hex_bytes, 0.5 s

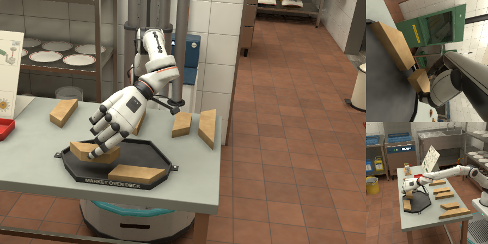R -197 653 1074, -67 74 -1, -9 -10 -99, 30, tips 22 32 176, 22 102 178, 9 64 89, -15 61 80, -31 59 72. Base. Camera 730, 3 46 89, 100 -7 0

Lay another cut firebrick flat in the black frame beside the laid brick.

8EA8E29027E47F9832E55800800800800800800800800800800800800800800800800800800
